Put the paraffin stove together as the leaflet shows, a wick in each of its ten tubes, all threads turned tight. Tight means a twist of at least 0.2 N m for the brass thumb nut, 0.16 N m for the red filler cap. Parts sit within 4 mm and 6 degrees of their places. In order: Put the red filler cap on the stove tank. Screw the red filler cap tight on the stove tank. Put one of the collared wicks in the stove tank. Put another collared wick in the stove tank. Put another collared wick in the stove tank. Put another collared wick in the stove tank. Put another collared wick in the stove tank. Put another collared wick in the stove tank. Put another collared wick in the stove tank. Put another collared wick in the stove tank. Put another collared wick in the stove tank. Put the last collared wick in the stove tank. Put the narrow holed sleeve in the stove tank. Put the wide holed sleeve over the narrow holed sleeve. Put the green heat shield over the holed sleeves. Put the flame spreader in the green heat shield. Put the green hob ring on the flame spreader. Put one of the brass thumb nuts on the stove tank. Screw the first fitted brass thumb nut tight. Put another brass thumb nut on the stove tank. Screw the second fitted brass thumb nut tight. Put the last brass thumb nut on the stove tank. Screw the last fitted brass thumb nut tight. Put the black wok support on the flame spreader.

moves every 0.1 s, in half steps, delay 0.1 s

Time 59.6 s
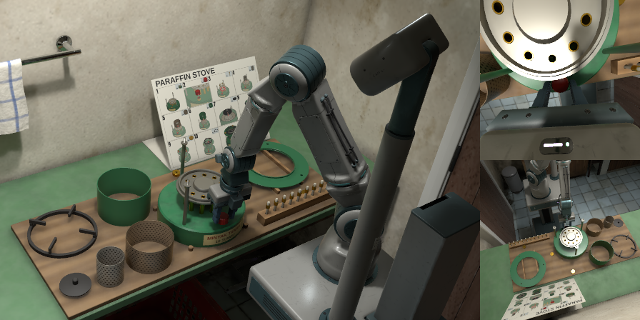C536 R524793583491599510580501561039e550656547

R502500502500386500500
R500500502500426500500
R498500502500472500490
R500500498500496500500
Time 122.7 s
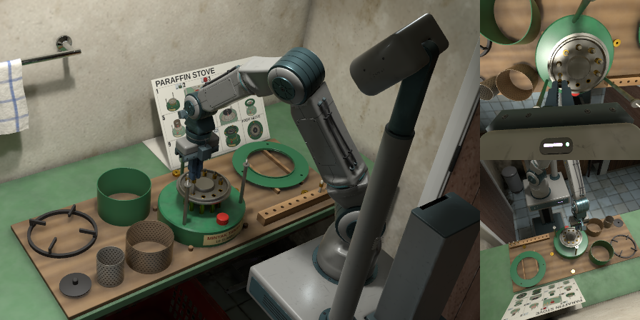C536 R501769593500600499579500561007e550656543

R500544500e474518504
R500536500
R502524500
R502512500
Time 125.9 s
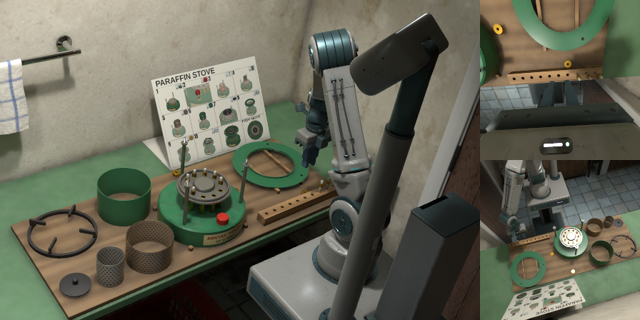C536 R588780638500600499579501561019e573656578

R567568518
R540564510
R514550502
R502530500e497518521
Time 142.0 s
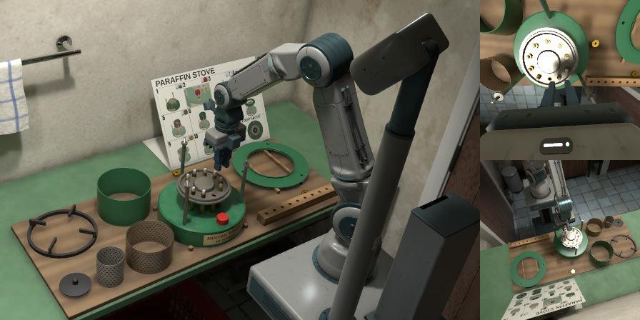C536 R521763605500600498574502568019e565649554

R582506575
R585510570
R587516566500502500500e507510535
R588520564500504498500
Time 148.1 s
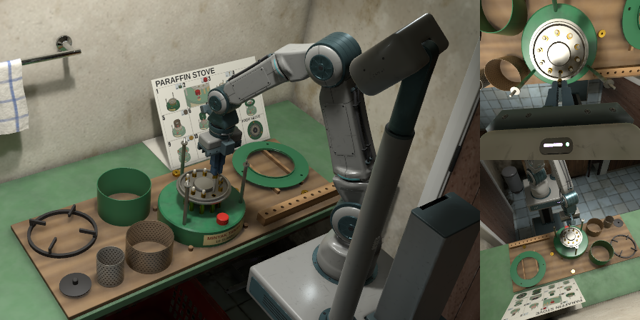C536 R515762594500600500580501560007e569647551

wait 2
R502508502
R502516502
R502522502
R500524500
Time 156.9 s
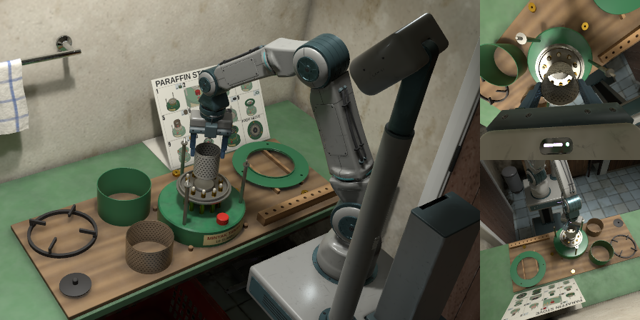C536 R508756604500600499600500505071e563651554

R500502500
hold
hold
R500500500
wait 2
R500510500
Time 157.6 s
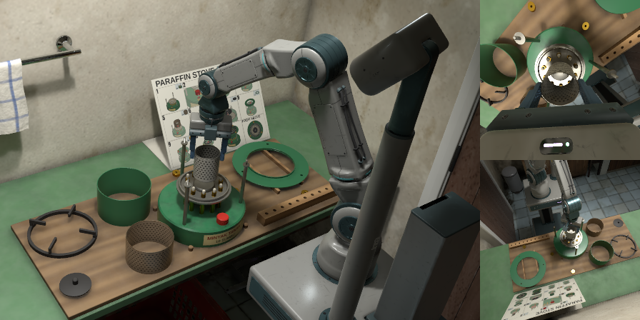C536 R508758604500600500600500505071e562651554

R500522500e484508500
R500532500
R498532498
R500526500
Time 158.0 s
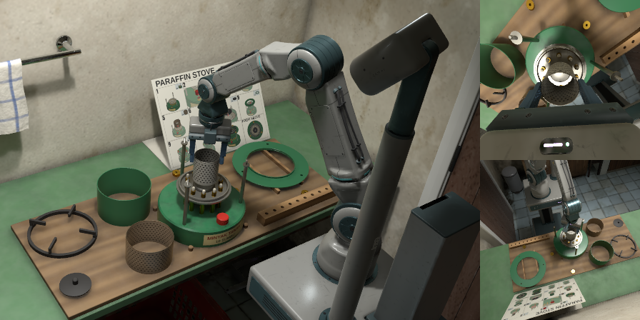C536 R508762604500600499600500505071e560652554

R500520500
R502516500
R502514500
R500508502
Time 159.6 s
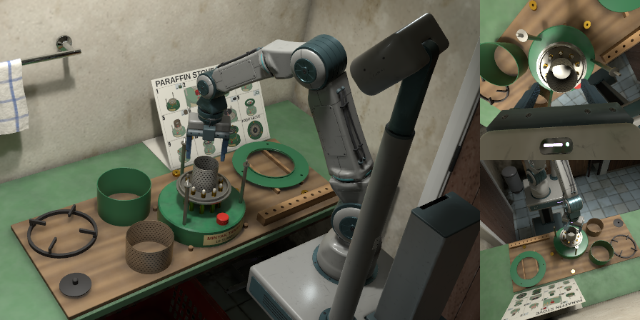C536 R506755602499600500600501504083e562650552

R420486425500500498460
R415506420500500498460
R415522420500500500460
R419530421500500502479
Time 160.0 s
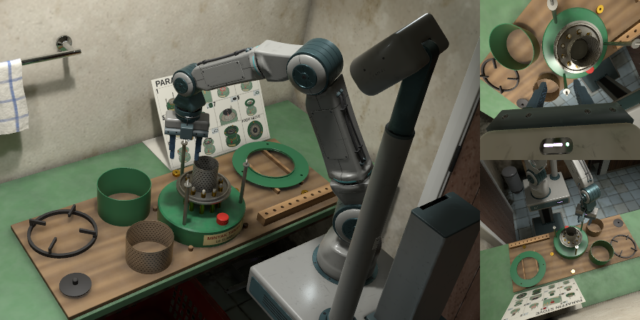C536 R491750588500600500600500504043e558651547

R422540425
R425548428
R429560432
R434570435
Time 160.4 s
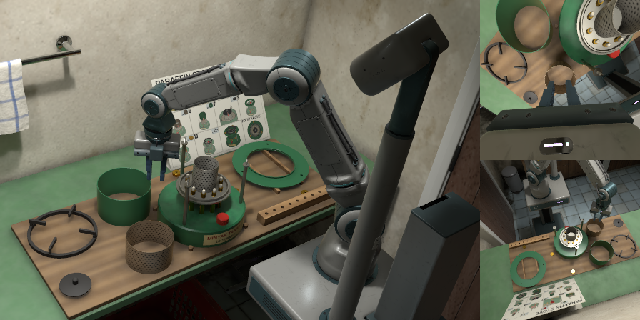C536 R474758572500600500600500504022e546658543

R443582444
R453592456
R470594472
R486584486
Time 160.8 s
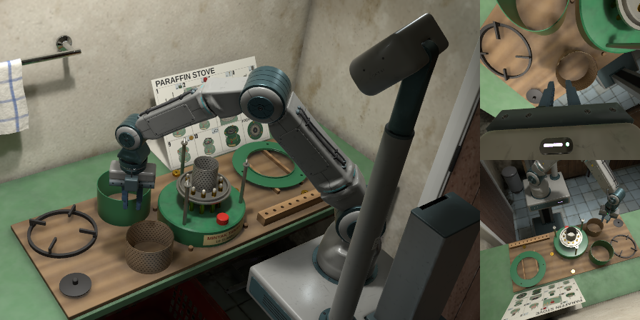C536 R462774560500600500600500504022e533668540

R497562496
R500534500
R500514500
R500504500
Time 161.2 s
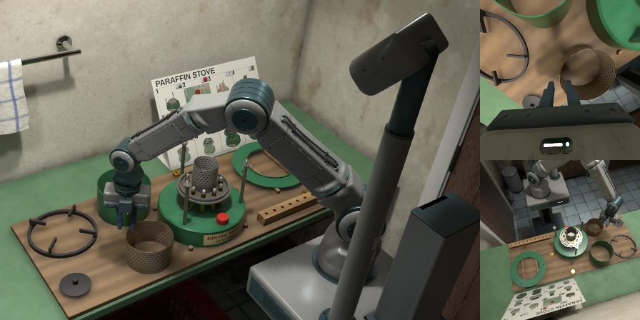C536 R460788558500600500600500504022e527675540

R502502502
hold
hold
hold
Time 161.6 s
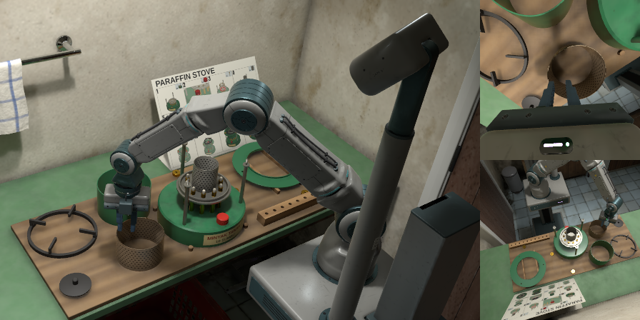C536 R460789558500600500600500504022e527675540

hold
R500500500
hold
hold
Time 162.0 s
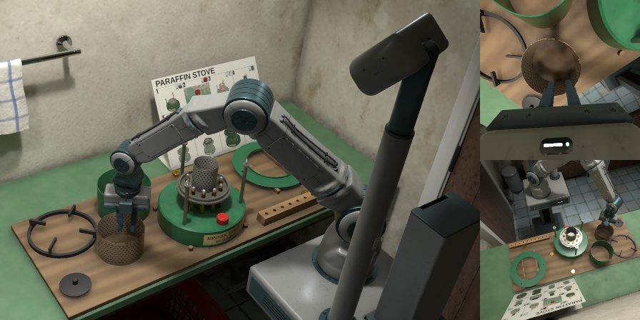C536 R460789558499600500600501504022e527675540

R496480499500486500500
R487456496500466500500
R461450486500444500500
R434466476500430498500
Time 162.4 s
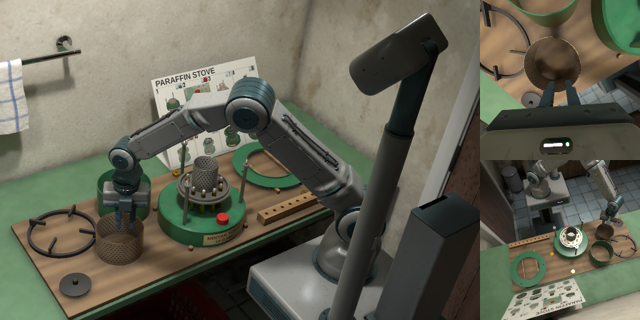C536 R459784558499600500599501515022e528674540

R436504475500434498500
R461542486500448500500
R487546496500470500500
R498530500500488502500
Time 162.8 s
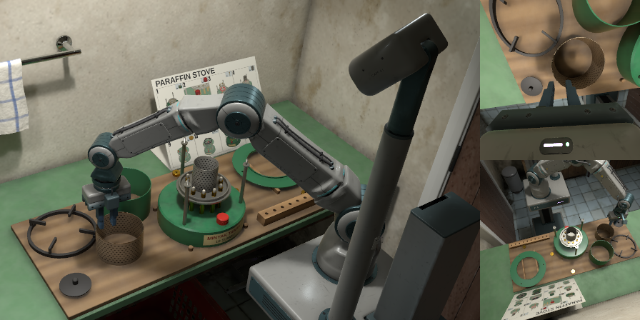C536 R448784554500600500582500557022e523681543

R500512498
R502504498
hold
hold
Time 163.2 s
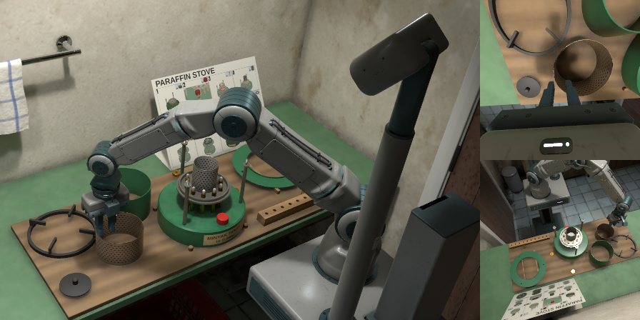C536 R448788553500600500579501561022e522682543

hold
R498480502
R494462503
R481462507
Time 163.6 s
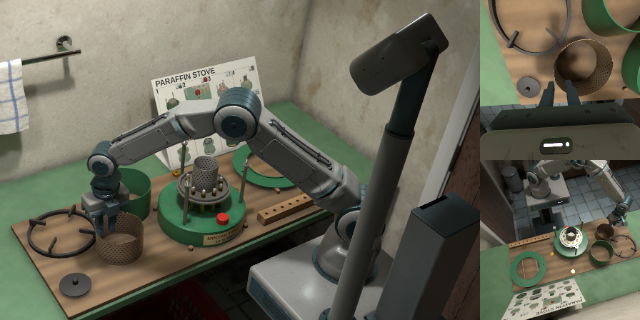C536 R448787554500600500579501561022e522682543

R471482508
R475516508500500498500
R488538504
R500536500
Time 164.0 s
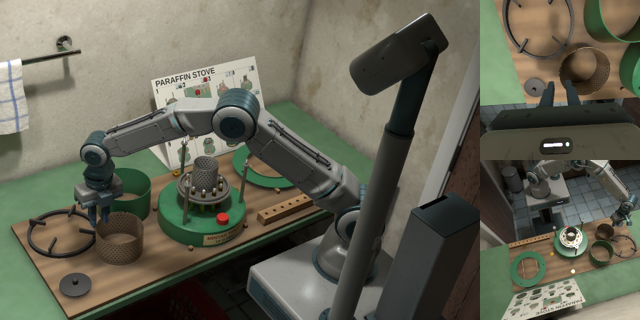C536 R443783555500600500579500561022e521684544

R500520500
R500508500
R500504500
hold
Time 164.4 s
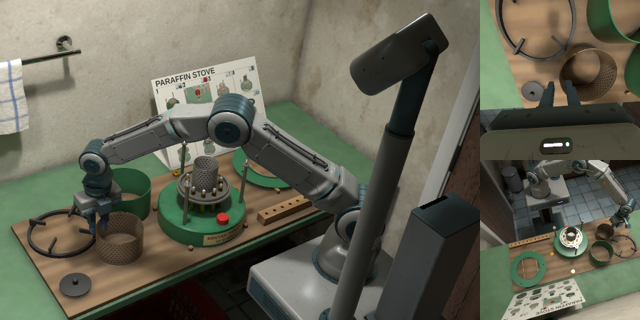C536 R443789555500600500579500561022e519687544

hold
hold
R500514500
R500530500
R500542500
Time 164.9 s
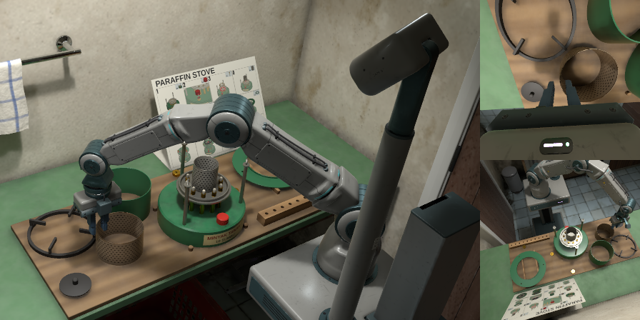C536 R443790555500600500579500561022e519688544

R500542500
R502530500
R502518500
R500508500
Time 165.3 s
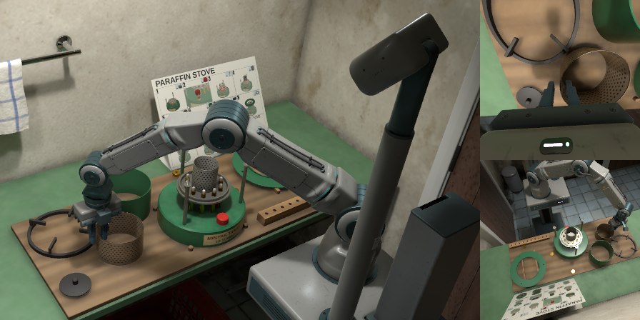C536 R443798555500600500579500561022e516692544

hold
R500500502
R502500502500500500478
hold
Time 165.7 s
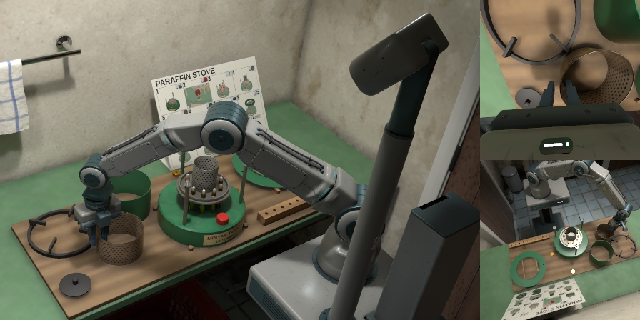C536 R443799555500600500579500561022e516693544

hold
R500500500
R500496500
R500474500
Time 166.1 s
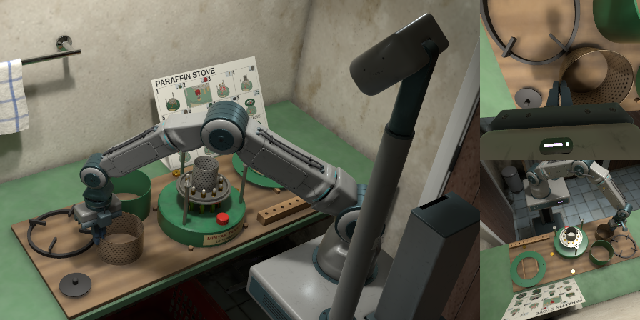C536 R443799555500600500579500561003e516693545

R500448502
R505420507
R510402513
R515394518
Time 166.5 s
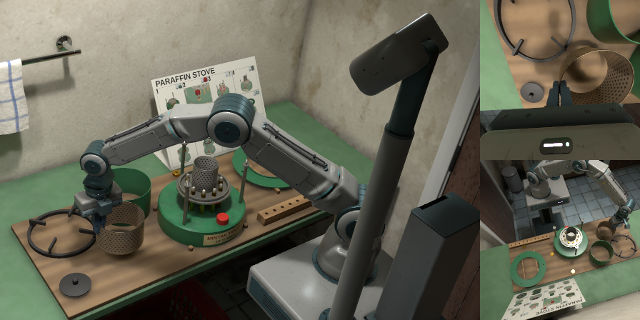C536 R443787556500600499579501561003e519687544

R518396524
R523400533
R528404538
R537408545
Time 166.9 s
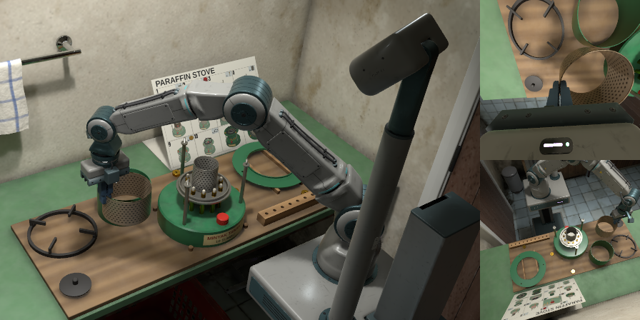C536 R447766561500600499579501561003e527676546

R542412548
R548418551
R555426554
R561432558
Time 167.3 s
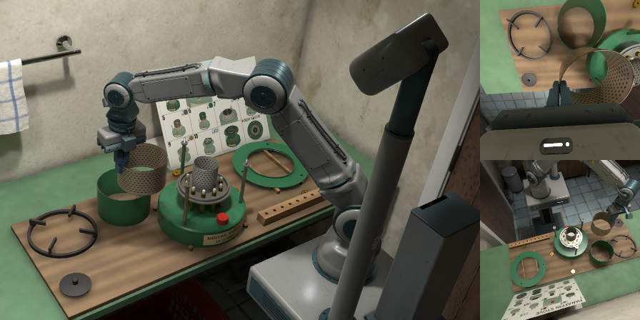C536 R456748572500600499579501561003e537666549

R567438557
R575446555
R583456554
R591468551
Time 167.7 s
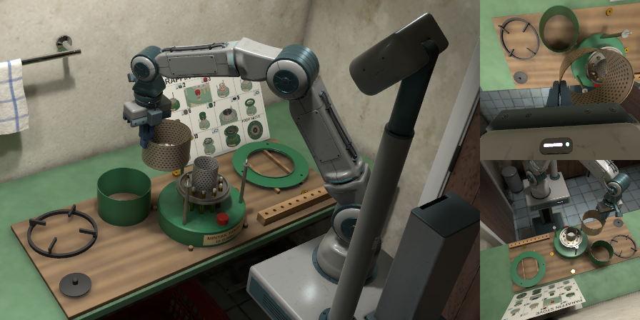C536 R471736583499600500579501561003e549658551

R594480547
R593502541
R588524533
R560544521
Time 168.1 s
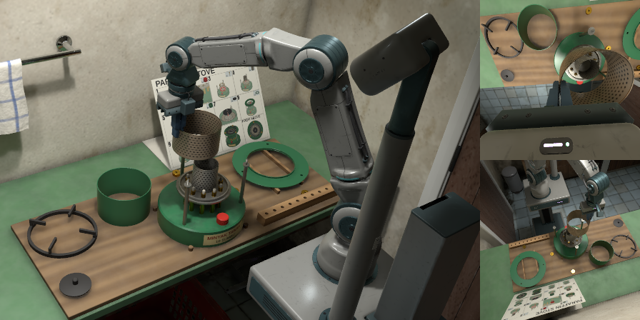C536 R490734593499600500579501561003e562650552

R530550510
R509540503
R502522502
R502506500
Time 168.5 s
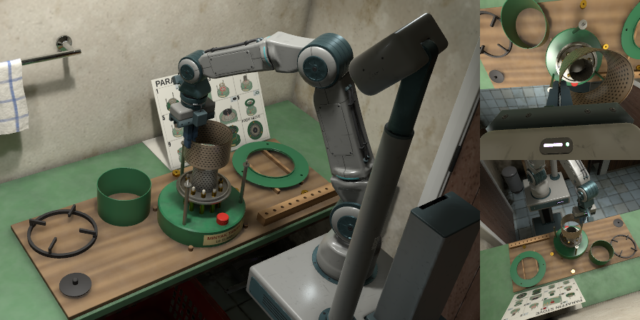C536 R496743595500600499579500561003e565649552

R500502500
hold
hold
hold
R500510498
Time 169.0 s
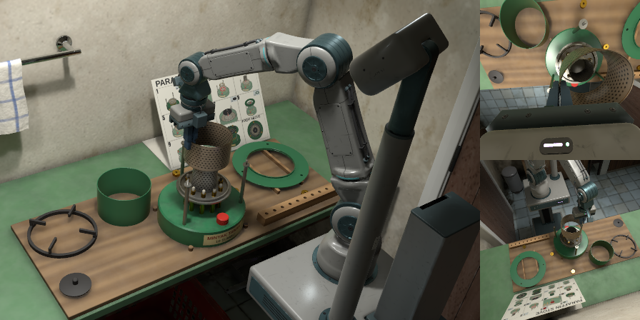C536 R496744595500600500579500561003e565649552

R498524498
R498542498
R500552498e476512504
R502556498
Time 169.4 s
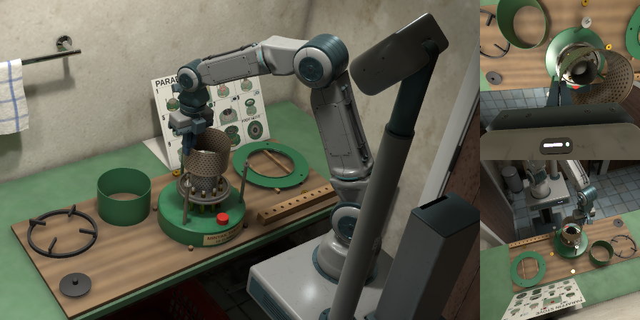C536 R496750594500600499579500561003e563650553

R500554498
R502554500
R500550502
R500536500
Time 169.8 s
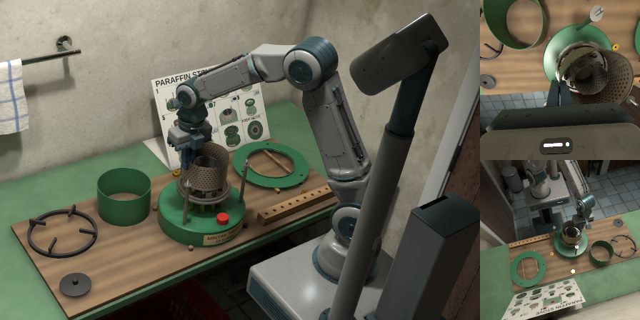C536 R496762594500600499579500561003e558653555

R500522500
R502516500
R502516500
R500510500
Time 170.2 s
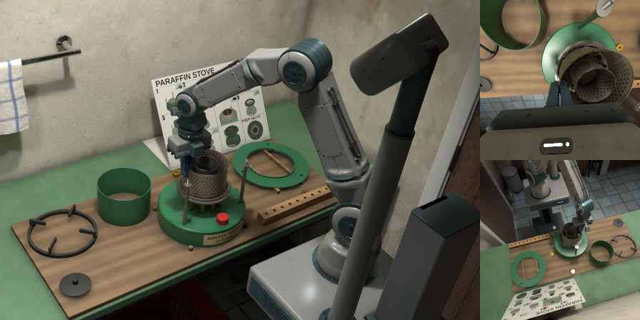C536 R496767594500600500579500561003e555655556

hold
hold
R500500500500500500512
hold
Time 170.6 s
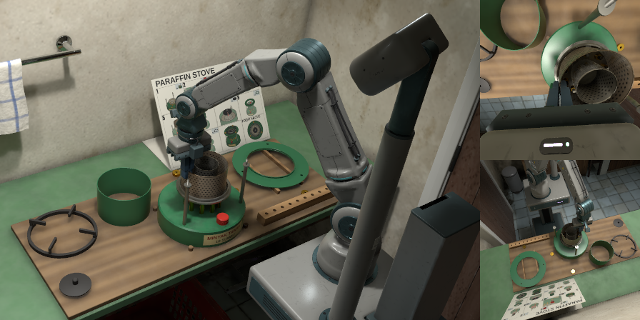C536 R496768594500600500579500561004e554656557

hold
hold
R500494500
R500474500
R500448502
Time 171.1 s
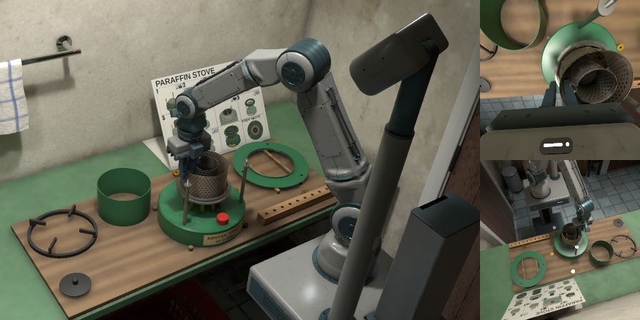C536 R495767594500600500579500561015e555655557

R491422509
R479416519500500500507
R455448537
R433492555
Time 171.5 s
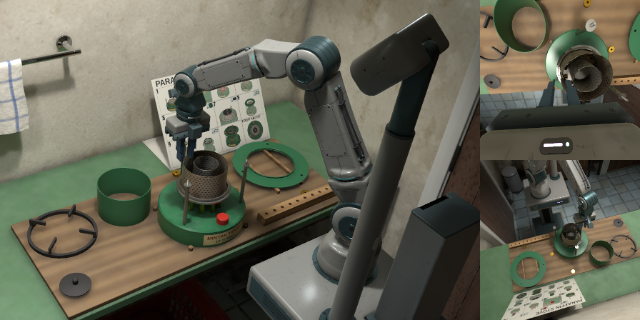C536 R492752597500600500579500561022e559653555

R426534560
R430558557
R439572550
R442580547
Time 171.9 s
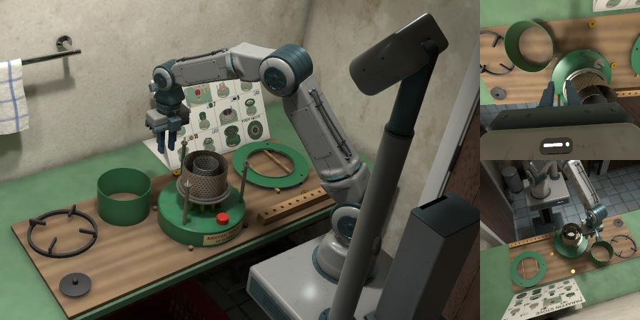C536 R478759609500600499579500561022e547663563

R445588541
R453588535
R469580523
R484566513
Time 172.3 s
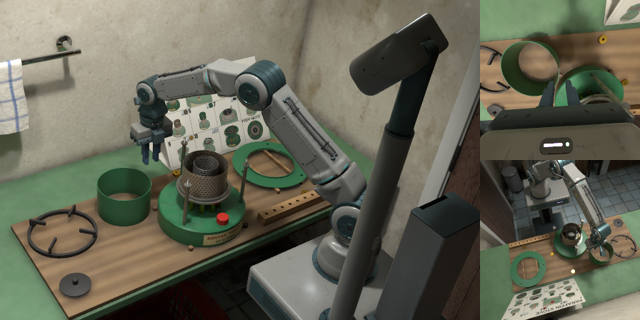C536 R468776617501600499579500561022e534679572

R495544505
R498522502
R502508500
hold
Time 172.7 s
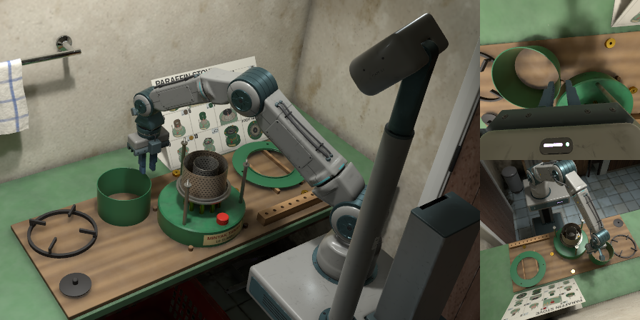C536 R466784618500600499579500561022e531685574

R500502500
hold
hold
hold
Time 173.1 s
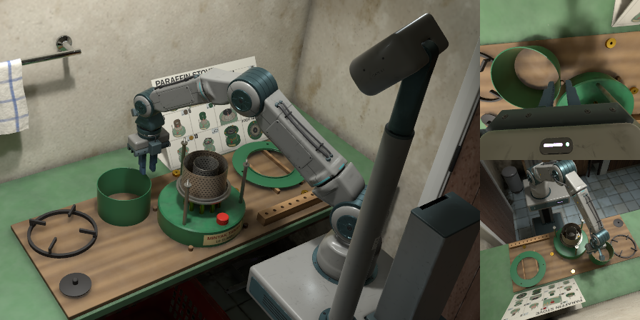C536 R466785618500600499579500561022e531685574

R500510502
R500522502
R500530502
R500530500
R500524500
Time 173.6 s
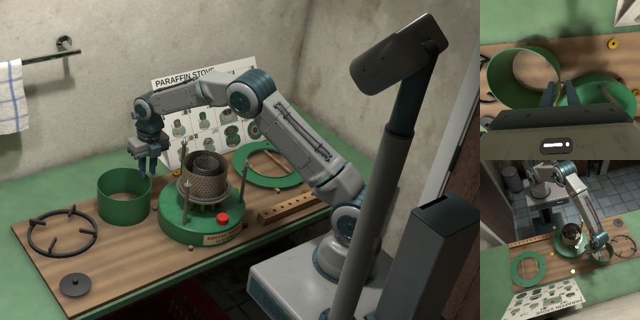C536 R466788618500600499579500561022e530687575

R500516500
R500508500
R500504500
hold
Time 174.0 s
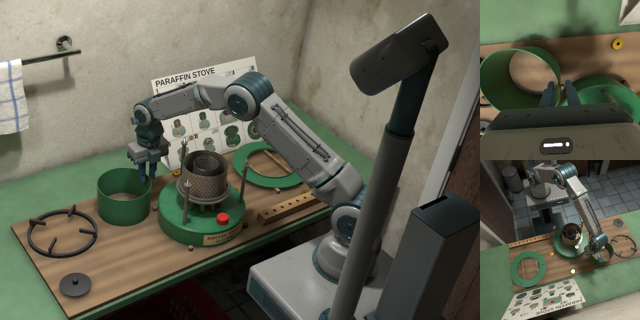C536 R466792618500600499579500561022e529689576

R500500500500500500478
hold
hold
hold
